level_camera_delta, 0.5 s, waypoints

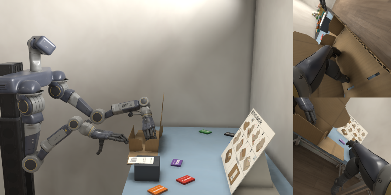R -173 579 1533, 41 91 -3, 91 -41 -7, 96, tips 15 -36 107, 21 130 107, 3 130 108, -13 130 104, -31 125 83. L 18 622 1789, 29 96 -5, 12 1 99, 90, tips 10 5 124, 17 -102 124, 4 -98 125, -12 -100 122, -28 -100 105. Base. Camera 1486, 0 20 98, 100 1 0

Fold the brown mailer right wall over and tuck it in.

R499500500t499500500i500500500m500500500r500500500l500500500 L503521501502501502497t504498501i505503501m500500500r500500500l500500500 B500500500
